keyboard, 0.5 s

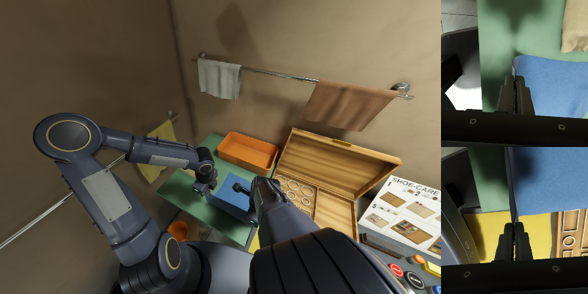R 128 601 212, 0 100 2, 50 -2 87, 2. L -58 601 318, 0 100 1, 50 -1 87, 2. Base. Head 15 45. Camera 736, 0 71 71, 100 0 0

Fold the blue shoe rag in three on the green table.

R> a6 f11 s9 L> a5 f10 s9 k1
